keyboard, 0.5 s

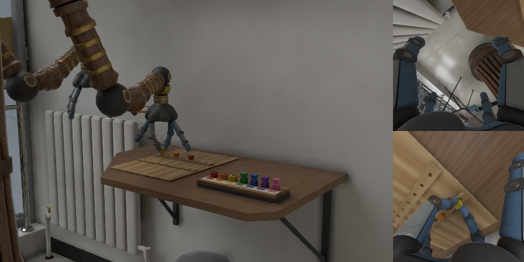R -142 382 1873, 0 100 0, 62 0 79, 12, tips 0 -16 179, 141 0 162, 0 16 179, -137 0 165. L -455 257 1986, 0 100 0, 88 0 -48, 195, tips 0 110 179, 110 0 179, 0 -110 179, -110 0 179. Camera 432, 0 17 99, 100 0 0

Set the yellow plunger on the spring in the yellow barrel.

R> d42 r45 s69 x12
